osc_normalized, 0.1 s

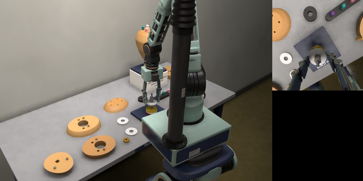R 343 -39 102, 0 0 -100, -17 -99 0, 57. Base. Camera -663 608 851, 76 -42 -50, -49 -87 -1

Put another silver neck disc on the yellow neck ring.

[-0.001, 0.000, -0.054, 0.000, 0.000, 0.000, 0.29, 0.000, 0.000, 0.000]
